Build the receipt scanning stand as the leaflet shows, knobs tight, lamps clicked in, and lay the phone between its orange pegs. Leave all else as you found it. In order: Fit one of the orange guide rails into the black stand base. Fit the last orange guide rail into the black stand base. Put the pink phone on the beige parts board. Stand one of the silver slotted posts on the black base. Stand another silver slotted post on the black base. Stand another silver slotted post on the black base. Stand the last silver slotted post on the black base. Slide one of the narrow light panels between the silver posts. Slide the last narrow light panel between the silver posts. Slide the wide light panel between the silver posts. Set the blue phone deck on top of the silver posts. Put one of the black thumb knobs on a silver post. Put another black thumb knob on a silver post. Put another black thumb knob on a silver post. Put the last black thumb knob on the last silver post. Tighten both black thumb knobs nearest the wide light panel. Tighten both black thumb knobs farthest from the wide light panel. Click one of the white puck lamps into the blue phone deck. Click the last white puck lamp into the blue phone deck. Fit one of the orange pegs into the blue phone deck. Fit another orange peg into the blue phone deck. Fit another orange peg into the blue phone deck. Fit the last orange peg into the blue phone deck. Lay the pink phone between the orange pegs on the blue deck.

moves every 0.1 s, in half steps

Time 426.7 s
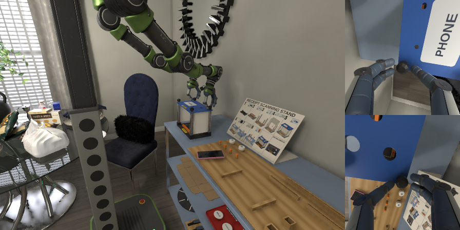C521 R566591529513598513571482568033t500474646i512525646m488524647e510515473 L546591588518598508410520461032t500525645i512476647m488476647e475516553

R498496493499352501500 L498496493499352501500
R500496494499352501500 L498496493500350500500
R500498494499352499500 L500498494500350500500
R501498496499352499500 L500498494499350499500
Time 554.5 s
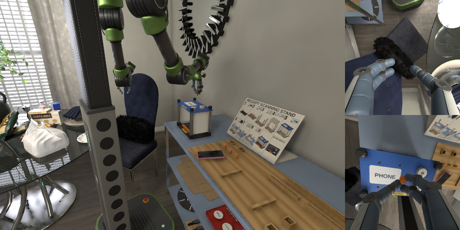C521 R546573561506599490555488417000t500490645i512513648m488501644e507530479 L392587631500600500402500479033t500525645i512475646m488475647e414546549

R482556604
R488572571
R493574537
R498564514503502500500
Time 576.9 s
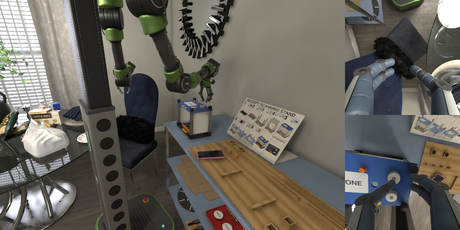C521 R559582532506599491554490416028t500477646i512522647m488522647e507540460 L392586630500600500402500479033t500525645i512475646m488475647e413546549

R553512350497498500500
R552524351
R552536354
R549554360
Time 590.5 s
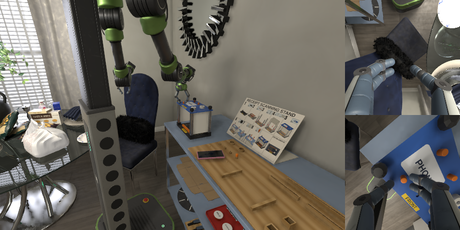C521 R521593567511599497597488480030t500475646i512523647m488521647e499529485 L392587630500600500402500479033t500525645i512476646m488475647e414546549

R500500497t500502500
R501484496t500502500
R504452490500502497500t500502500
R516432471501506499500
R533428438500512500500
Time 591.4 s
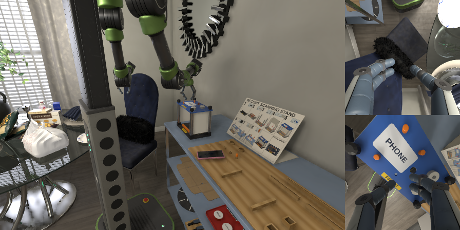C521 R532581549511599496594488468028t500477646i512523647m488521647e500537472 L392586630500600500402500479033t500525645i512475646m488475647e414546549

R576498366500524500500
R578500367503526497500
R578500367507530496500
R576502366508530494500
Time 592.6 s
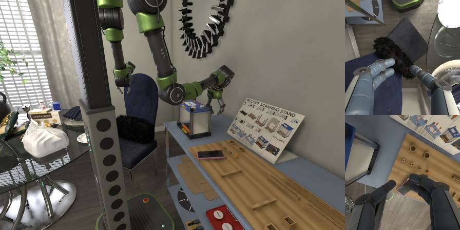C521 R566590492513599497574488434028t500477646i512523647m488522647e498548440 L392587630500600500402500479033t500525645i512475646m488475647e413546549

R561578385492514509500
R557586389493516507500
R555594395496518504500
R553600399499520501500
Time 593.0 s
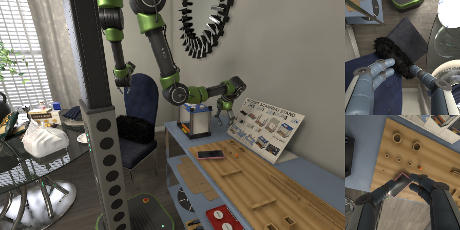C521 R576605473507599492568489428028t500477646i512523647m488522647e502547437 L392586630500600500402500479033t500525645i512475646m488475647e413546549

R552604404500522500500
R552604404499522499500
R548598411499520499500
R543590419499518499500
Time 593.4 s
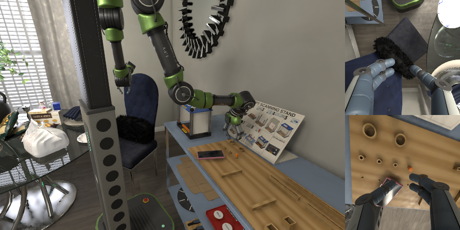C521 R584621459506599491560489421028t500477646i512523647m488522647e508545435 L392586630500600500402500479033t500525645i512475646m488475647e413546549

R533576438501514499500
R521562457501510499500
R512548476
R504534487
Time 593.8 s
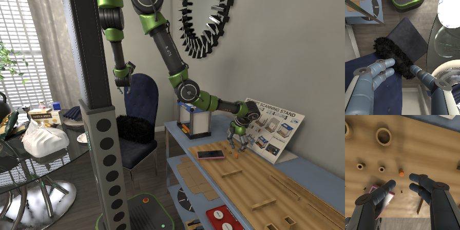C521 R588631452506599491555489417028t500477646i512523647m488522647e514543433 L392586630500600500402500479033t500525645i512475646m488475647e413546549

R501522496499502499500
R499514499
R499508499
hold
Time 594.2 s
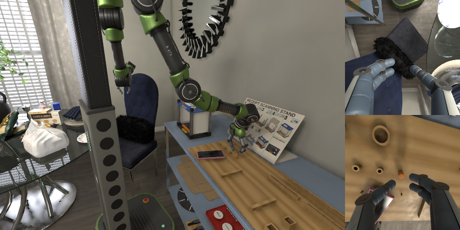C521 R588633452506599490555489417028t500477646i512523647m488522647e515542433 L392586630500600500402500479033t500525645i512475646m488475647e413546549

R499502499
hold
hold
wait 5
R499510499
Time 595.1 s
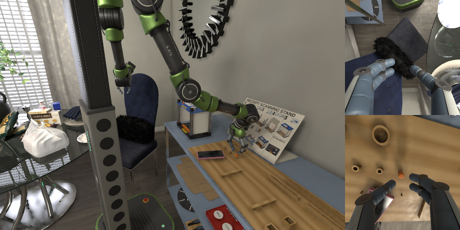C521 R588633452506599490555489417028t500477646i512523647m488522647e515542433 L392586630500600500402500479033t500525645i512475646m488475647e413546549

R497520500
R497526500
R497528500
R499524499
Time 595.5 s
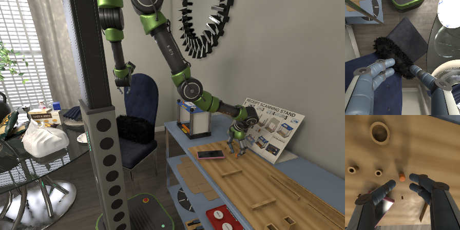C521 R588637452506599490555489417028t500477646i512523647m488522647e517541433 L392586630500600500402500479033t500525645i512475646m488475647e413546549

R499520499
hold
R499508499
hold
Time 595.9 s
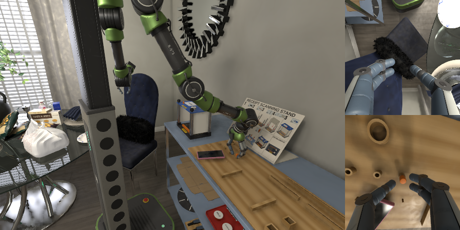C521 R588640452506599490555489417028t500477646i512523647m488522647e519541434 L392586630500600500402500479033t500525645i512475646m488475647e413546549

hold
hold
hold
Rt500506500i500494500m500495500
hold
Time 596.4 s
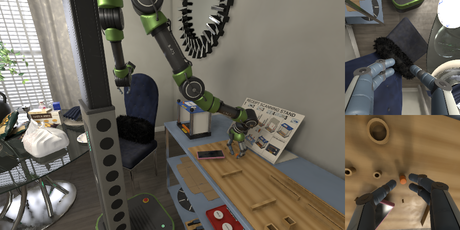C521 R588640452506599490555489417023t500480646i512520647m488519647e519540434 L392586630500600500402500479033t500525645i512475646m488475647e413546549

Rt500507500i500494500m500495500
Rt500507500i500494500m500495500
Rt500507500i500494500m500495500
Rt500507500i500494500m500495500
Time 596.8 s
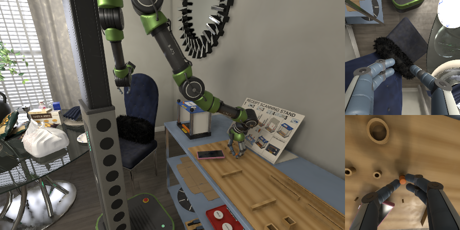C521 R588640452506599490555489417010t500487646i512514647m488514647e519540434 L392586630500600500402500479033t500525645i512475646m488475647e413546549

Rt500502499i500499499m500495500
Ri500499499m500495500
Rm500495500
Rm500494500
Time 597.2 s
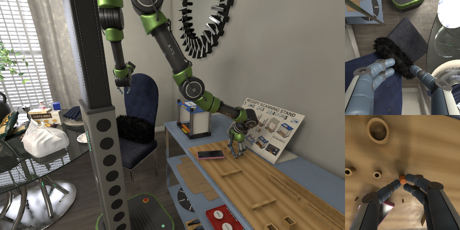C521 R588640452506599490555489417006t500488646i512514647m488508647e519540434 L392586630500600500402500479033t500525645i512475646m488475647e413546549

Rt500504499i500496499m500498499
Rt500508497i500493498m500497498
Rt500511495i500490496m500495496
hold
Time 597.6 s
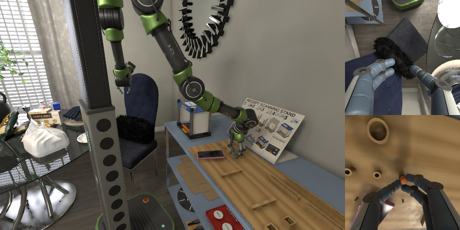C521 R588640452506599490555489417001t500491645i512514647m488504645e519540434 L392586630500600500402500479033t500525645i512475646m488475647e413546549

Ri500488495
Rt500508497
Rm500498500
hold
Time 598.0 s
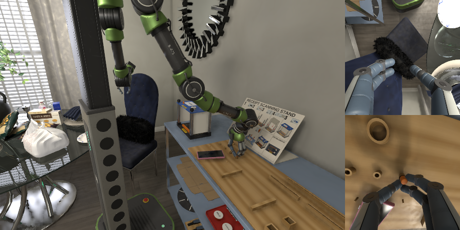C521 R588640452506599490555489417000t500491645i512514647m488502644e519540434 L392586630500600500402500479033t500525645i512475646m488475647e413546549

hold
R496468504
R489434514
R477402533
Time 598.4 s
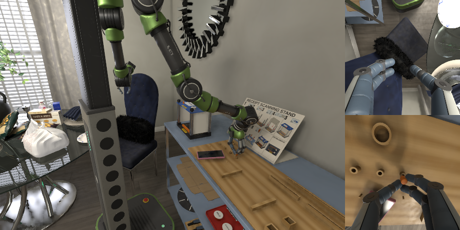C521 R588635453506599490555489417000t500491645i512514647m488502644e517542434 L392586630500600500402500479033t500525645i512475646m488475647e413546549

R465386552
R454378567
R450374574
R449374578
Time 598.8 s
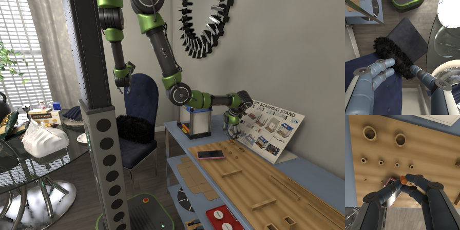C521 R581616463507599490555488417000t500491645i512514647m488501644e505546435 L392586630500600500402500479033t500525645i512475646m488475647e413546549

R449374578
R446378581
R442384585
R438392593
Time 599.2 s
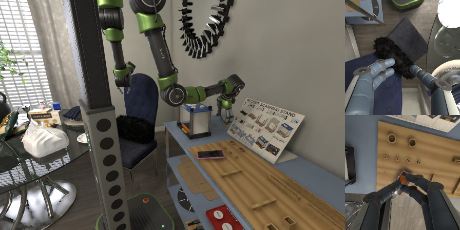C521 R573598476507599490555488417000t500491645i512514647m488501644e499548436 L392586630500600500402500479033t500525645i512475646m488475647e414546549

R434402600
R430414607
R427426613
R423438617
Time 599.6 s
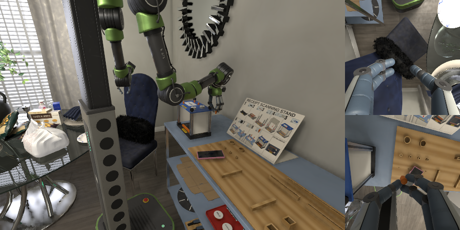C521 R563585493507599490555488417000t500491645i512514647m488501644e497548440 L392587630500600500402500479033t500525645i512475646m488475647e414546549

R422450621501502501500
R419464624
R418474626
R416484627
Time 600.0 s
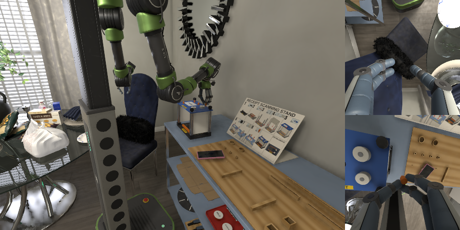C521 R551579513506599490554488417000t500491645i512514647m488501644e496547446 L392587630500600500402500479033t500525645i512475646m488475647e414546549

R415492629
R416496627
R416498627
R416500627
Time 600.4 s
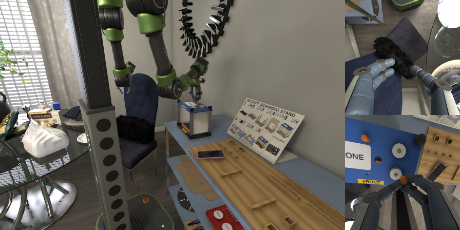C521 R538579533506599490554488417000t500491645i512514647m488501644e496545455 L392587631500600500402500479033t500525645i512475646m488475647e414546549

R420502623
R431520606
R445538582
R463550551t500507497i500487494
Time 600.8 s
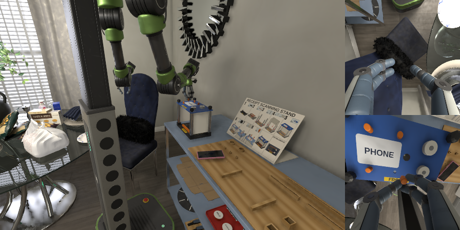C521 R528582549506599490554488417000t500491645i512514647m488501644e495542464 L392587631500600500402500479033t500525645i512475646m488475647e414546549

R480550525
R492540506
R497530500
R499520499
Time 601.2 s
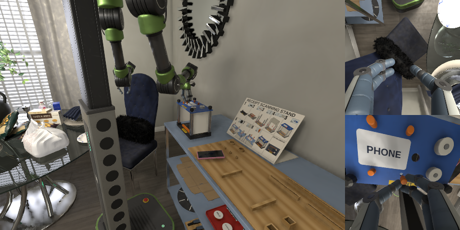C521 R526588552506599490554489417000t500491645i512514646m488501644e494542465 L392586630500600500402500479033t500525645i512475646m488475647e414546549

hold
R498506496
R500502497
hold
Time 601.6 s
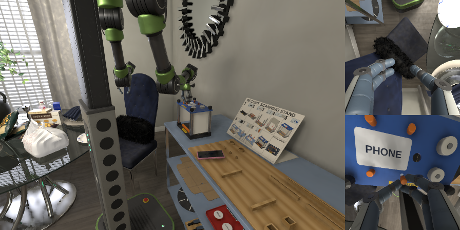C521 R526590552506599490554489417000t500491645i512514646m488501644e494542465 L392587631500600500402500479033t500525645i512475646m488475647e414546549

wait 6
R499496499
R499494499499500499500
R499498499
R499504499
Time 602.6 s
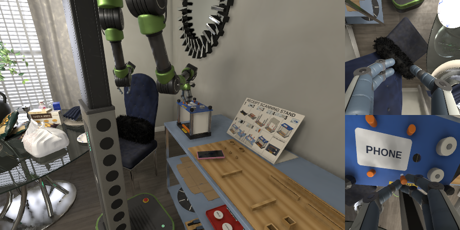C521 R526589552506599490554488417000t500491645i512514646m488501644e494542465 L392587630500600500402500479033t500525645i512475646m488475647e414546549

R498510496
R498510496
R498510496
R500512497
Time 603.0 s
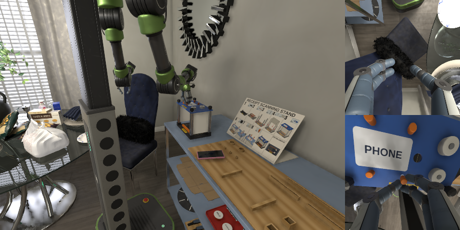C521 R526591552506599490554488417000t500491645i512514646m488501644e494542465 L392587631500600500402500479033t500525645i512475646m488475647e414546549

R500512497
R500512497
R500510497
R500508497
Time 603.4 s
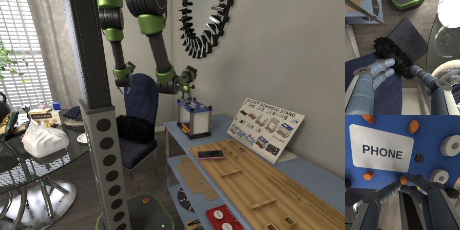C521 R526593552506599490554488417000t500491645i512514646m488501644e494542465 L392587630500600500402500479033t500525645i512475646m488475647e414546549

hold
hold
R498500496
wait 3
Rt500505498i500490496
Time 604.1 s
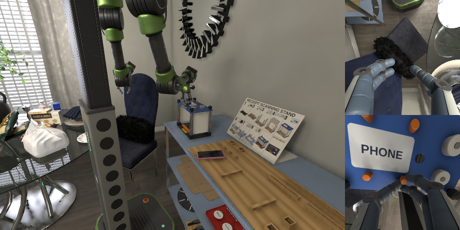C521 R526594552506599490554488417000t500491645i512514646m488501644e494542465 L392587630500600500402500479033t500525645i512475646m488475647e414546549

Rt500502500i500497499m500499500
Rt500499500i500501500m500501500
Rt500498500i500502500m500502500
Rt500496500i500502500m500504500
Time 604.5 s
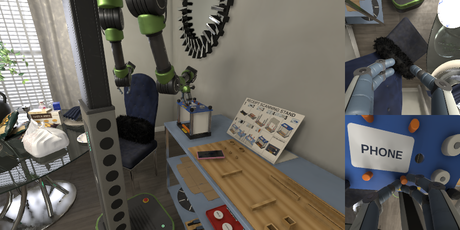C521 R526594552506599490554488417002t500490645i512517647m488502644e494542465 L392587630500600500402500479033t500525645i512476646m488475647e414546549

Rt500495500i500503499m500505500
Rt500487501i500510500m500516502
Rt500485501i500507500m500515502
Rt500486501i500502500m500512502
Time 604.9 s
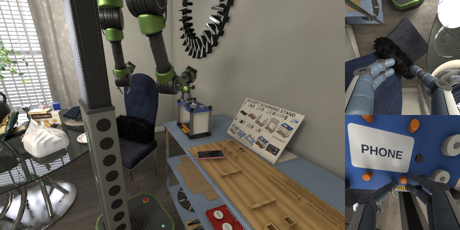C521 R526594552506599490554488417021t500481644i512524647m488515646e494542465 L392587630500600500402500479033t500525645i512475646m488475647e414546549

Rt500489501i500498500m500506501
Rt500491501m500503501
Rm500502500
R499500499499500501500
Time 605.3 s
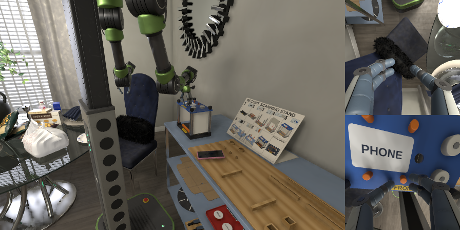C521 R526593552506599490554488417030t500474645i512522647m488521647e494542465 L392587630500600500402500479033t500525645i512475646m488475647e414546549

Rt500496502
Rt500497502
R500500497t500499502
hold
Rt500500501
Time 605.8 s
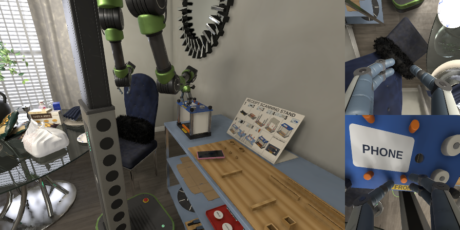C521 R526593552506599490554488417031t500474646i512522647m488521646e494542465 L392587630500600500402500479033t500525645i512475646m488475647e414546549

hold
Rt500501500
Rt500501500
R500496494t500497500i500505500m500505500
R503468491500502500500t500487499i500513500m500514500
R508438480501504499500t500476499i500521500m500521500
R525426450504510498500t500474499i500525500m500525500
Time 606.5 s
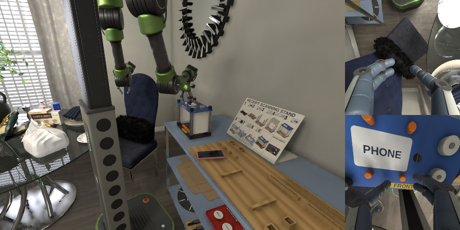C521 R526590551506599490554488416055t500462646i512533647m488534647e494542465 L392587631500600500402500479033t500525645i512475646m488475647e414546549

R543436414504516498500t500483500i500519500m500519500
R558460382504522498500t500493500
R565480366504524498500
R569492359504524498500
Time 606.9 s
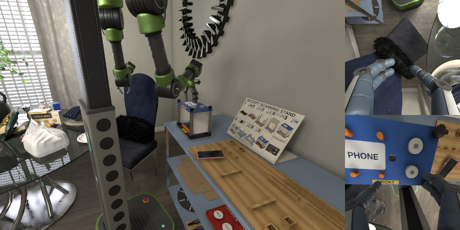C521 R534582537506600492545490411089t500446646i512552647m488552647e493546455 L392587630500600500402500479033t500525645i512475646m488475647e414546549

R569500356504522498500m500501500
R567506355504522498500
R565516355504522498500
R558528357504524498500
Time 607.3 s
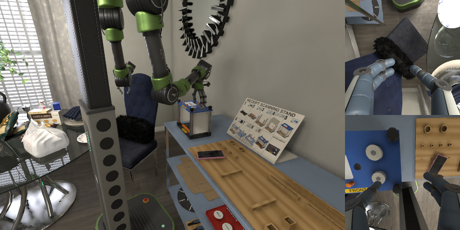C521 R545583515505600494534493406089t500446646i512552647m488552647e490549442 L392587630500600500402500479033t500525645i512475646m488475647e414546549

R552542357503524497500
R544558360503524497500
R534572364503524497500
R524588372503524497500
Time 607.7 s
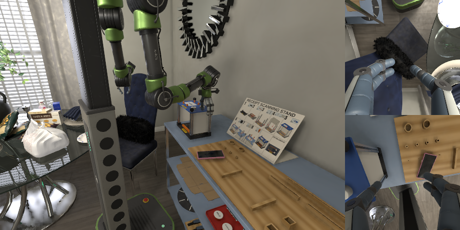C521 R552590494505600496522495403089t500446646i512552647m488552647e482551432 L392586630500600500402500479033t500525645i512475646m488475647e413546549

R515600379503524497500
R503612388504522496500
R497618395504522496500
R493622400503522494500
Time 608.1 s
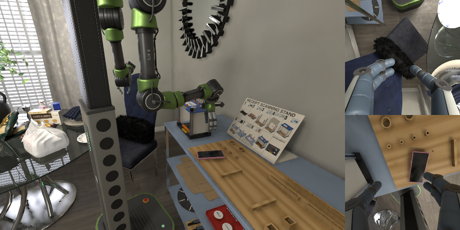C521 R554607476506600498510497401089t500446646i512552647m488552647e473551427 L392587630500600500402500479033t500525645i512475646m488475647e414546549

R491622404503524494500
R492612413501522496500
R492600424501518496500
R494582445503514497500
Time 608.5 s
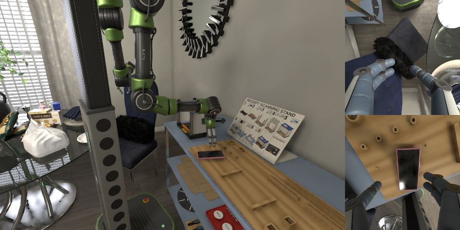C521 R553624463508600498498499400089t500446646i512552647m488552647e466550426 L392586630500600500402500479033t500525645i512475646m488475647e414546549

R495566465
R498546482
R500532492
R498520496
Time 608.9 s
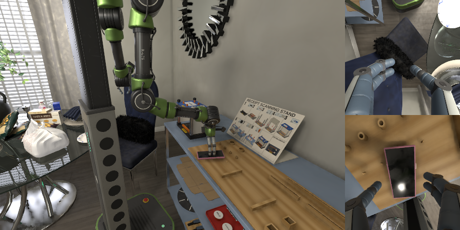C521 R553633459508600499494500400089t500446646i512552647m488552647e466550427 L392587630500600500402500479033t500525645i512475646m488475647e414546549

R500512497
R499506499
hold
hold
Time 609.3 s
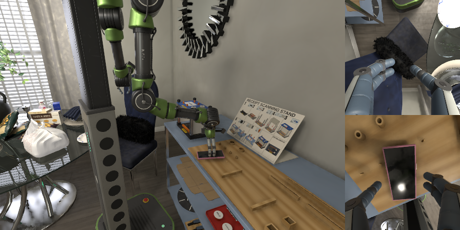C521 R553635459508600499494499400089t500446646i512552647m488552647e467550427 L392587630500600500402500479033t500525645i512476646m488475647e414546549

hold
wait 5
R499512499
R499524499499500499500
R499532499
